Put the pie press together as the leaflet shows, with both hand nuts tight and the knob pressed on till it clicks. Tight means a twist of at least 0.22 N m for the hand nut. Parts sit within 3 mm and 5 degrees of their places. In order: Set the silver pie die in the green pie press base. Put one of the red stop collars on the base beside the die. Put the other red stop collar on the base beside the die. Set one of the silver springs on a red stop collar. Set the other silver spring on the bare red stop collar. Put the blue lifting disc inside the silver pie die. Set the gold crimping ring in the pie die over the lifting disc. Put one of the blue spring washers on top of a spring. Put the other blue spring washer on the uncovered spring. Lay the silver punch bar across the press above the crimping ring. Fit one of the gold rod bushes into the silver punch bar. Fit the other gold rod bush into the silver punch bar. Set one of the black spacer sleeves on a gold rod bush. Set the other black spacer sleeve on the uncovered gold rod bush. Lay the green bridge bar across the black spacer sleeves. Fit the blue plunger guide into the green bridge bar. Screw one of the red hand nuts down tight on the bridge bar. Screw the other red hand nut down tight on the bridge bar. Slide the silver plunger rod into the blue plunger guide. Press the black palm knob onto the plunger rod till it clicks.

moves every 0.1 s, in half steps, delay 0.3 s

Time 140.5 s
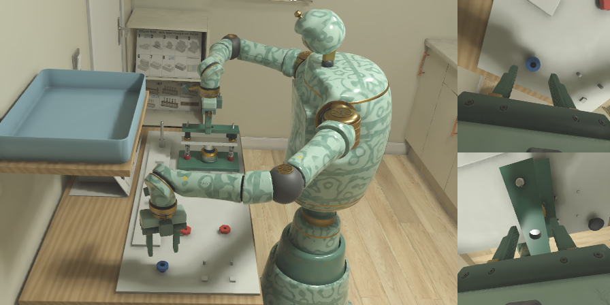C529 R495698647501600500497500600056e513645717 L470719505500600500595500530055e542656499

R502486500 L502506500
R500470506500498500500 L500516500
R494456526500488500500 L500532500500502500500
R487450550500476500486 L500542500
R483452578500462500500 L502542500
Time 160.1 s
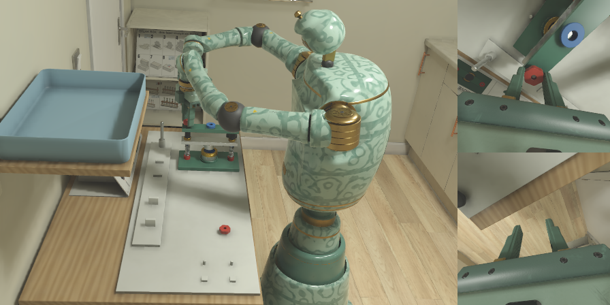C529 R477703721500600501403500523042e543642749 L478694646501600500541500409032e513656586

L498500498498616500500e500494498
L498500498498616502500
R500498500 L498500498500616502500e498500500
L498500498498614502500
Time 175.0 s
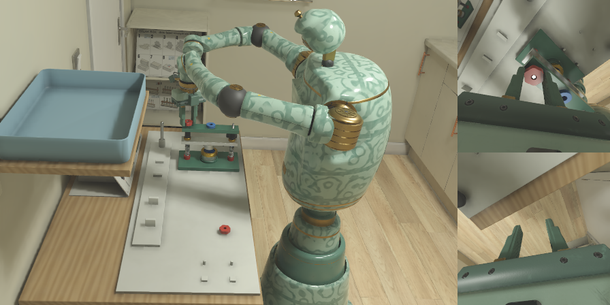C529 R477703721500600501403500523042e543642749 L478695646500600500590500543032e513642583

L502500500500616498500
L502498500500616498500
L502498500500614500500
L502498500498616500500
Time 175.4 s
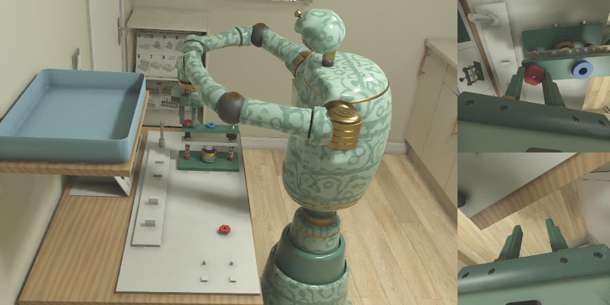C529 R477703721500600501403500523042e543642749 L477695646500600500593500462032e512648583

L502498500498614500500
L502498500498616500500
L502498500498614500500
L502498498498614500500
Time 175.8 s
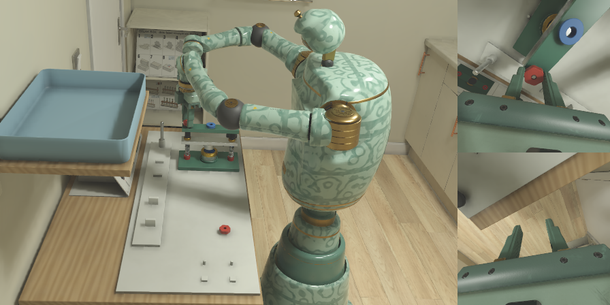C529 R477703721500600501403500523042e543642749 L477695646500600500534500406032e513653584

L502500498498616500500e502504502
L502500498498614500500
L502500498498614500500e500496500
L500500498498614500500
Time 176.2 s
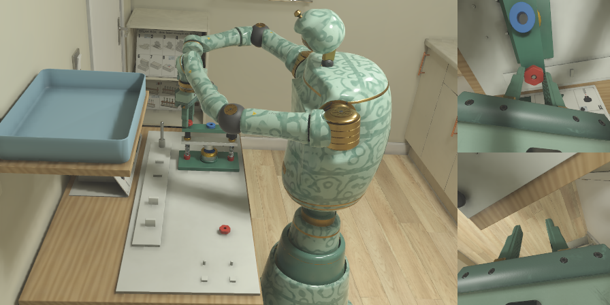C529 R477703721500600501403500523042e543642749 L477695646500600500454500411032e514658586

L500500498498616500500
L500500496498610500500
L500500496500578502500
L500500496500542500500
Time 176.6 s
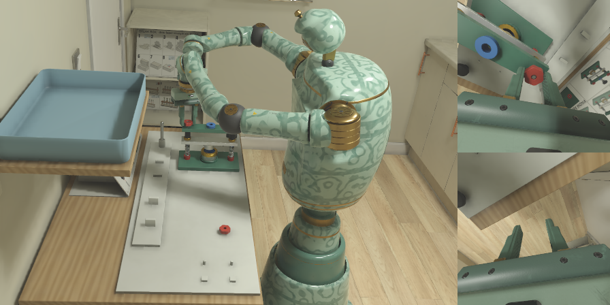C529 R477703721500600501403500523042e543642749 L478695647500600500404500474032e514658587

L500500496500518500500
hold
hold
L500500496500468502515
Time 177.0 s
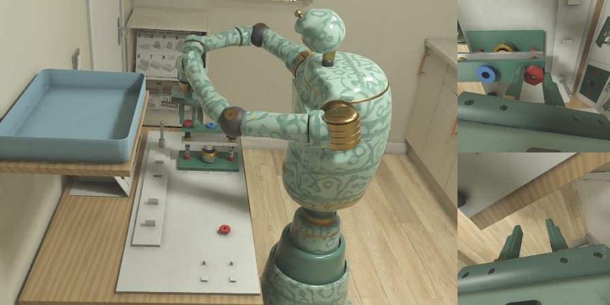C529 R477703721500600501403500523042e543642749 L478695647500600500403500522032e515661588

L500500496500434502511
L500498498500406500500
L502498502500392500500
L502498502500386500500
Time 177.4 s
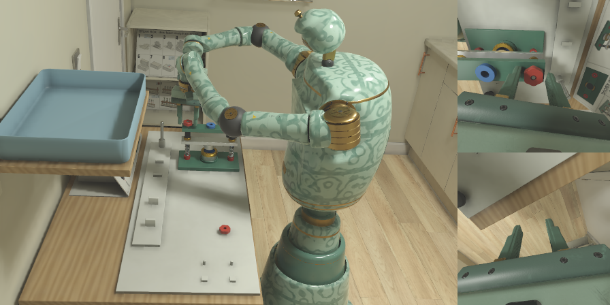C529 R477703721500600501403500523042e543642749 L478695646500600500400500510045e515661588

L502500500502384500500
L500498498502386500500
L502498500500386500500
L502498500500386500500
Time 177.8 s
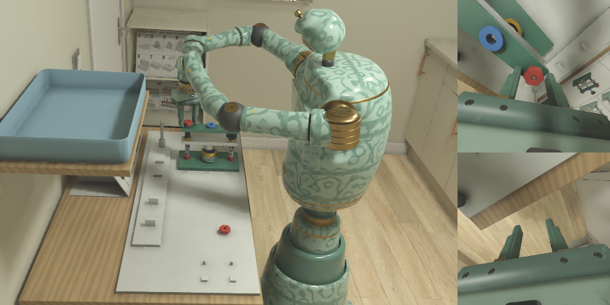C529 R477703721500600501403500523042e543642749 L478695646500600499422500437043e514656586

L502498500500384500500
L502498498500384500500
L500498500500386500500
L500498500500386500500
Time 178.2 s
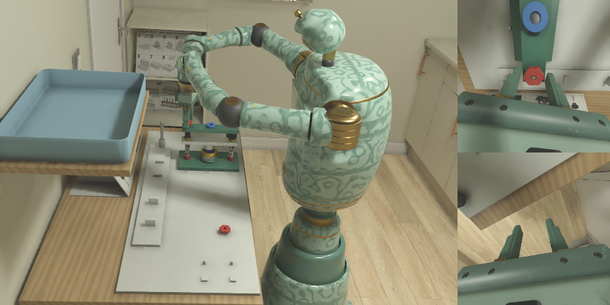C529 R477703721500600501403500523042e543642749 L478695646500600500494500400043e513652584

L502500500500384500500
L502500500500386502500
L502498500500388500500
L502498500502386500500
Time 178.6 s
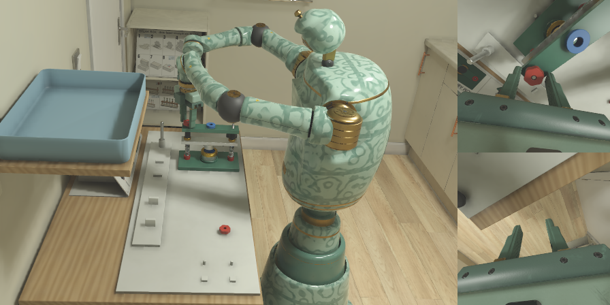C529 R477703721500600501403500523042e543642749 L477695646500600499570499428043e513646584

L502498500502386500500
L502500500500386500500
L502498498500384500500e504466508
L502498500500386500500
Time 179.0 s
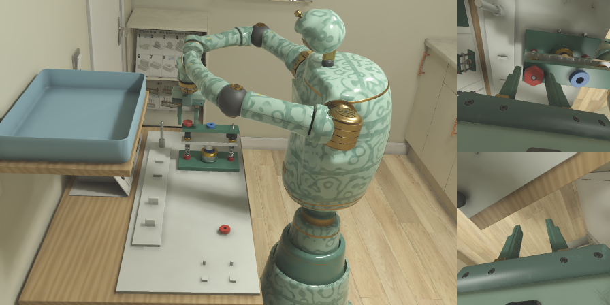C529 R477703721500600501403500523042e543642749 L478695646500600500600500502043e513642583

L502498500500386500500
L500498500500386500500e504490504
L500498498500384500500
L502500498502386500500e498498496
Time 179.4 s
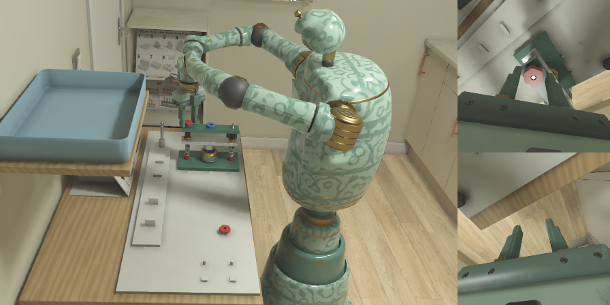C529 R477703721500600501403500523042e543642749 L478695646500600500566500575043e514635584

L502498500500392502500e498506496
L500500500500430500500
L500498500500472500500
hold
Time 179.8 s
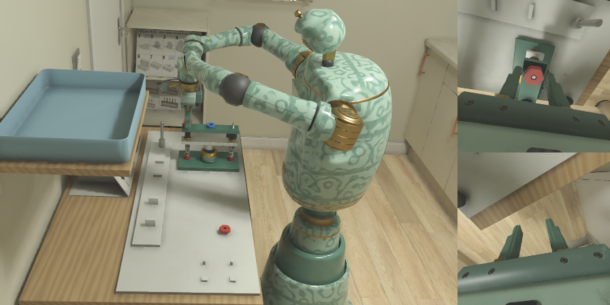C529 R477703721500600501403500523042e543642749 L478695646500600500489500599043e514633584

L502498500500500500479
hold
hold
hold
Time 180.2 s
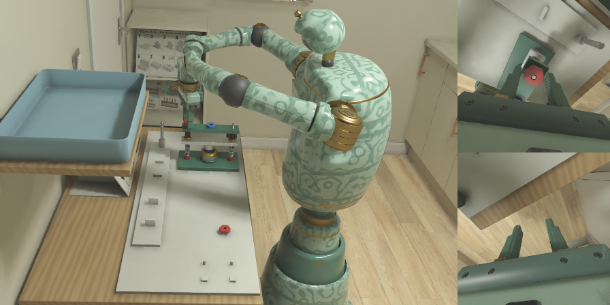C529 R477703721500600501403500523042e543642749 L478695646500600500468501595043e514634584

L502500498500508500500
L502500500500548500500
L500500500500590500500
L500500500500610500500
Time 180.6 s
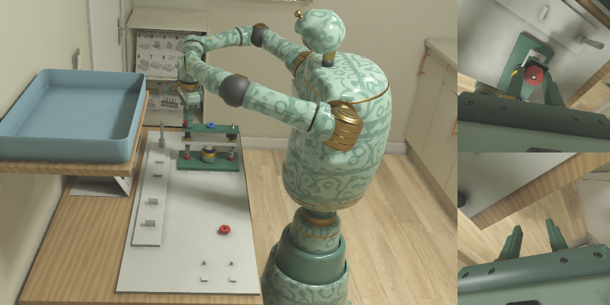C529 R477703721500600501403500523042e543642749 L478695646500600500469500595032e514634584

L500500500500614500500
L500500500500616500500
L500500500500616500500
L500500500500614500500
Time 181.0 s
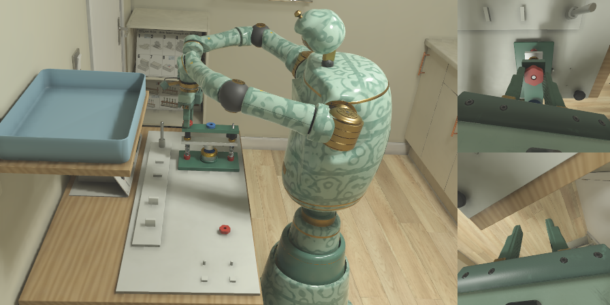C529 R477703721500600501403500523042e543642749 L478695646500600500530500596032e513638583

L500500500500614500500
L500500500500616500500
L500500500500614500500
L500498500500614500500
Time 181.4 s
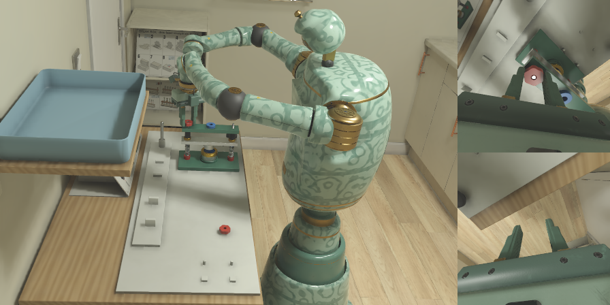C529 R477703721500600501403500523042e543642749 L478695646500600500591500542032e512644583

L502498500498614500500
L502498500498616500500
L502498500498614500500
L502498500498614500500
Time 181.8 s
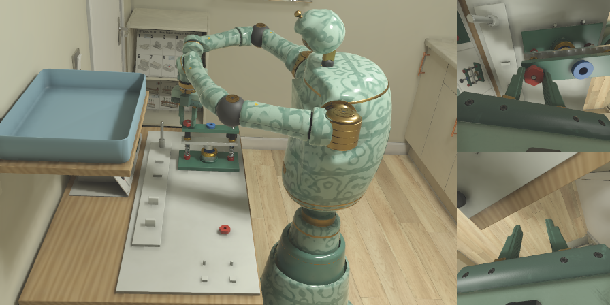C529 R477703721500600501403500523042e543642749 L477695646500600500592500461032e512650583

L502498500498616500500
L502498500498616500500
L502498498498616500500
L502500498498616500500e500500504
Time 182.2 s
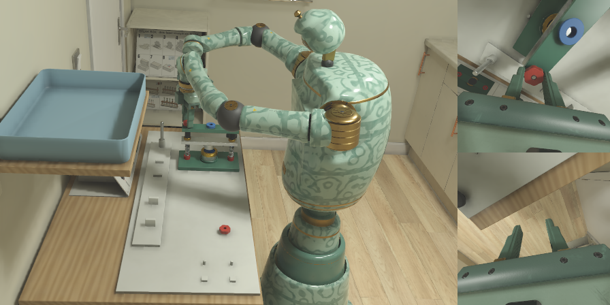C529 R477703721500600501403500523042e543642749 L477695646500600500534500406032e513654585

L502500498498616500500
L502500498498614500500e500496502
L502500498498614500500e498494502
L500500498498616500500
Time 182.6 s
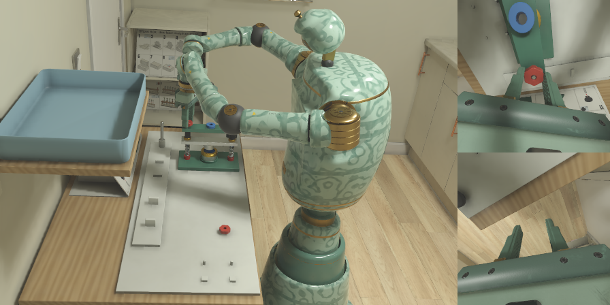C529 R477703721500600501403500523042e543642749 L478695646500600500453500412032e514658586

L500500498498614500500
L500500498498600502500
L500500498498580502500
L500500498498548502500
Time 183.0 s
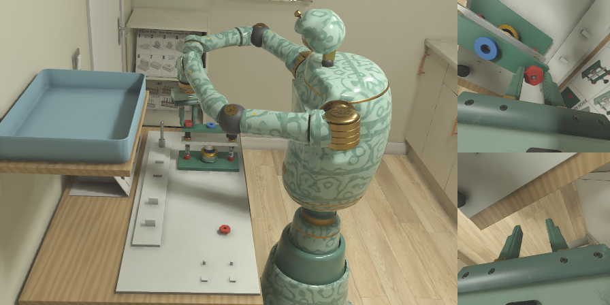C529 R477703721500600501403500523042e543642749 L478696647500600500403501475032e514658586

hold
L500500498500502500500
hold
hold
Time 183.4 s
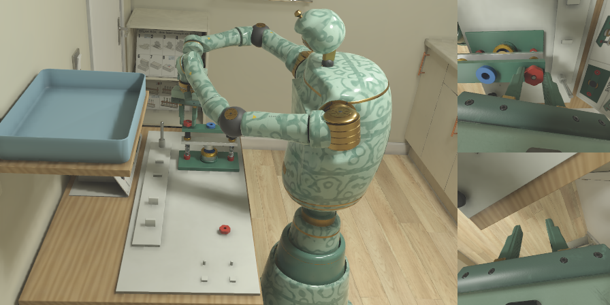C529 R477703721500600501403500523042e543642749 L478696647500600500403500522032e515661588

L500500498500500500514
L500500498500500500511
L500498498
hold
L502498500500496500500
L502500500500482500500
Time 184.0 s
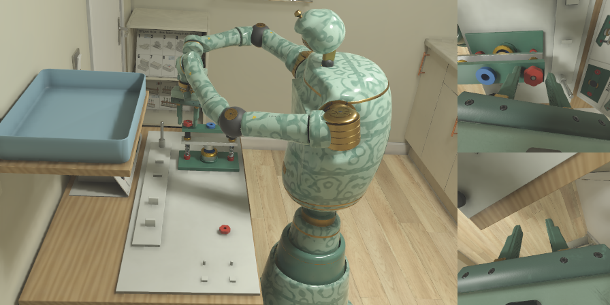C529 R477703721500600501403500523042e543642749 L478696646500600500403500523043e515661588

L500500500500462502500
L500498500500430502500
L502498500500402500500
L502498500502388500500
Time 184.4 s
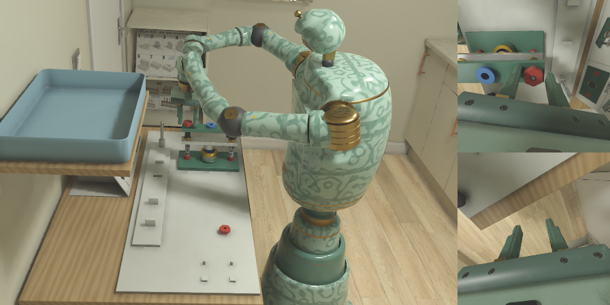C529 R477703721500600501403500523042e543642749 L478696646500600500402501518043e515661588

L502498500502386500500
L502498498500386500500
L502500498500386500500
L502498500500384500500
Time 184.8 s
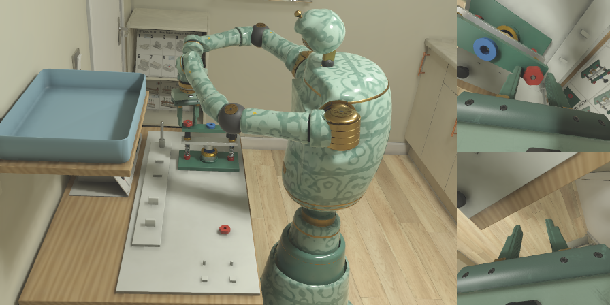C529 R477703721500600501403500523042e543642749 L478696646500600499410500456043e514657586

L502498500502386500500
L500498500500384500500
L500500498500384500500
L502500500500386500500
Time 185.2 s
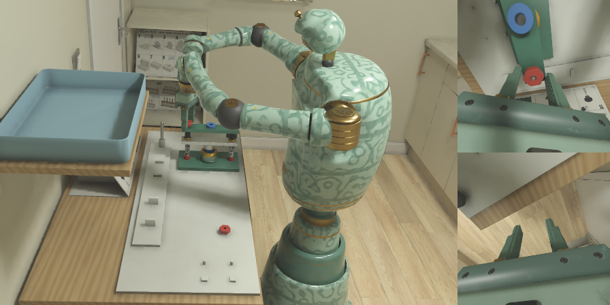C529 R477703721500600501403500523042e543642749 L478696646500600499472499404043e513652584

L502498500500386500500e502468492
L502498500500386500500
L502498500500386500500
L502498500500384500500
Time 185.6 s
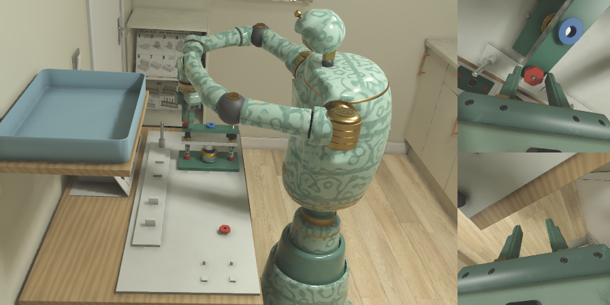C529 R477703721500600501403500523042e543642749 L477696646500600499552499414043e512647583

L502498500500384500500
L502498500500386500500
L502500500500386500500
L502498498500386500500e506468504
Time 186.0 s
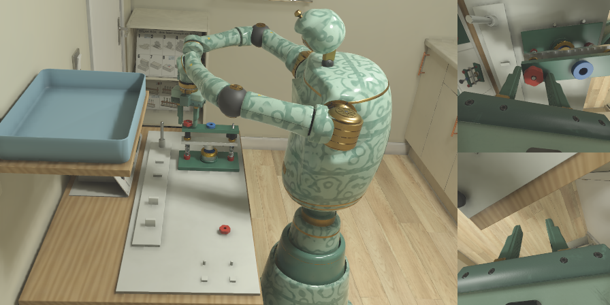C529 R477703721500600501403500523042e543642749 L478696646500600499598500481043e513641583

L500498498500386502500
L500498498500384502500e504482502
L502500500502392500500e500496498
L502500500502432500500
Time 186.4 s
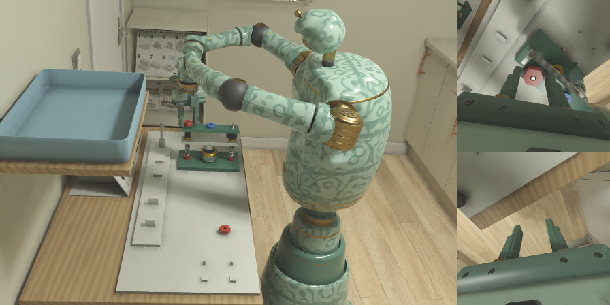C529 R477703721500600501403500523042e543642749 L478696646501600500581500559043e514636584

L500498498500474500500
hold
L500498500500500500479
hold
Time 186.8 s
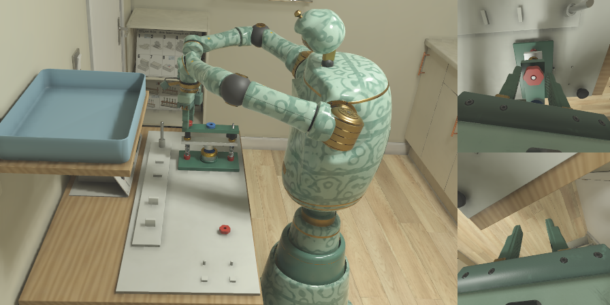C529 R477703721500600501403500523042e543642749 L478696646500600500523500597043e514633584

L502500500
hold
L502500500500508500500
L502500500500546500500
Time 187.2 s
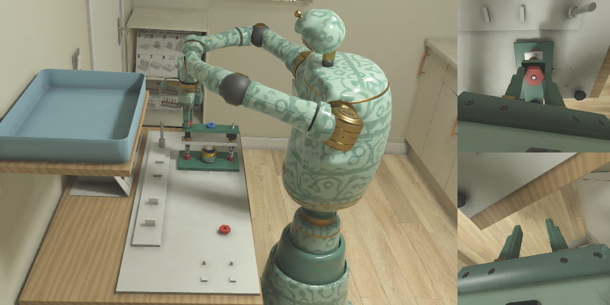C529 R477703721500600501403500523042e543642749 L477695646500600500521500598032e514633584

L502500500500588500500
L502500500500612500500
L502500500500616500500
L502500500500616500500
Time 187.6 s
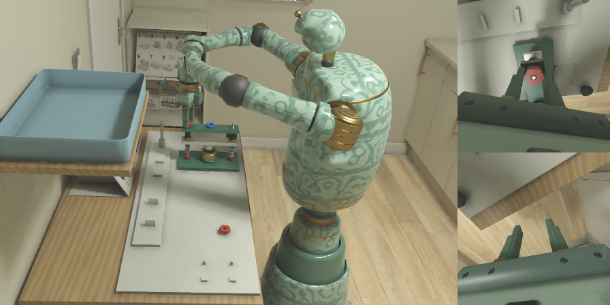C529 R477703721500600501403500523042e543642749 L477695646500600500541500591032e514634584

L502500500500618500500
L502500500500616500500
L502500500498616500500
L502500500498616500500
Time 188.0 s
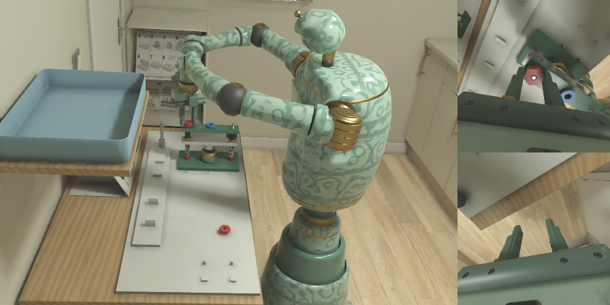C529 R477703721500600501403500523042e543642749 L477696646500600500595500532032e513640583

L502500500500616500500
L502500500500616500500
L502500500498616500500
L502500500498616500500
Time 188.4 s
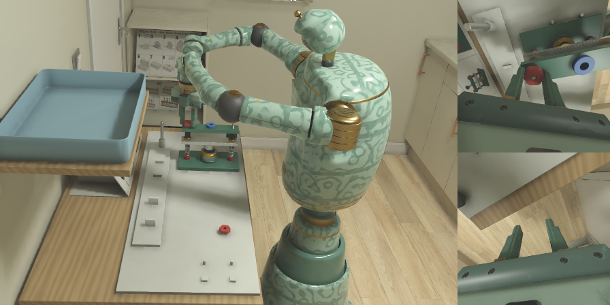C529 R477703721500600501403500523042e543642749 L477696646500600500587500451032e512646583

L502500500498616500500
L502500500498616500500
L502500498498616500500
L502500498498614500500
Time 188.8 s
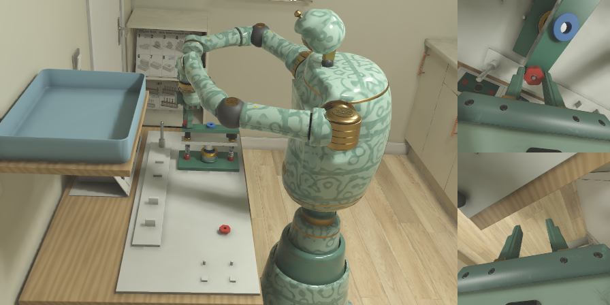C529 R477703721500600501403500523042e543642749 L477696646500600500523500403032e513652584

L502500498498614500500
L502500498498618500500e502506506
L500500498498614500500
L500500498498600500500
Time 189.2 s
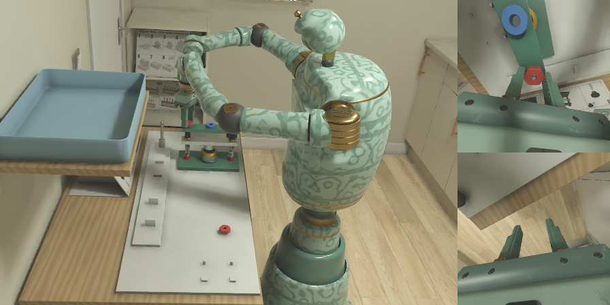C529 R477703721500600501403500523042e543642749 L478696646500600500444500417032e513657585

L500500498498584500500
L500500498500552500500
hold
hold
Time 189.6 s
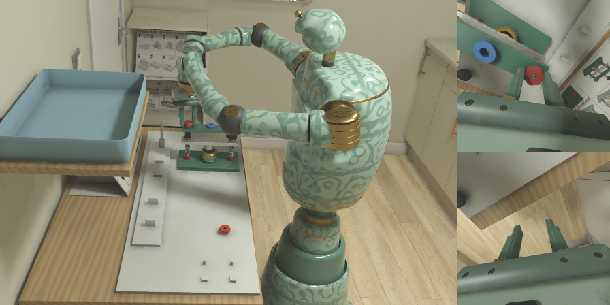C529 R477703721500600501403500523042e543642749 L478696646500600500403500477032e514659587

hold
L500500498500504500516
hold
hold
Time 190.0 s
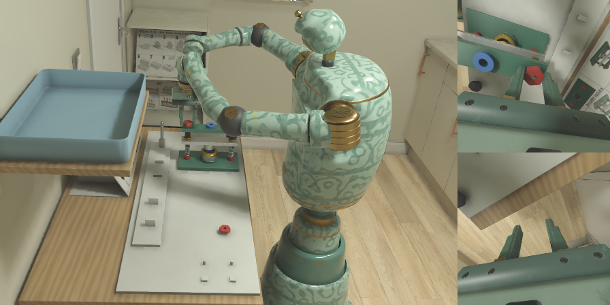C529 R477703721500600501403500523042e543642749 L478696646500600500400500491032e515660587

hold
hold
hold
hold
hold
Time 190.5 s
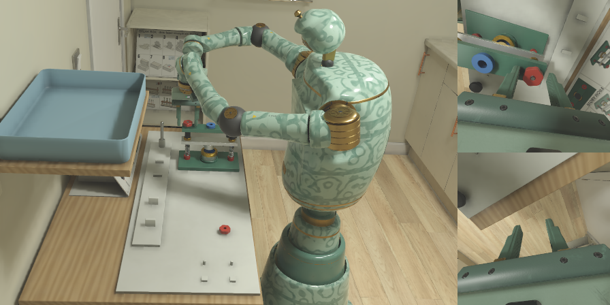C529 R477703721500600501403500523042e543642749 L478696646501600500400501493048e515660587

L502498500
hold
L502498500
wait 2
L502494488
L504488474500498502500
L509486448500488502500
L517490424500474500508
L525506406500456498500
